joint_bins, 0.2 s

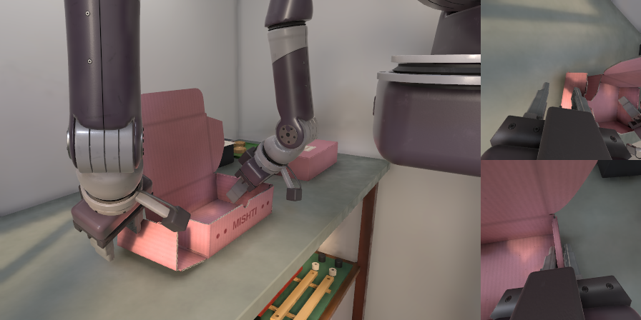R joints -27 57 32 98 30 -49 -3, 469 -70 26, 68 -8 -73, 0 -99 10, 16. L joints 24 41 46 88 -64 -35 49, 467 245 60, 50 -34 -80, 0 -92 40, 46. Torso joints 837. Base. Camera 43 534 318, 54 -79 -28, -83 -56 -1

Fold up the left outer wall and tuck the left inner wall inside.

128 128 128 128 128 128 128 24 138 156 112 122 90 88 169 125 128 128 128 128
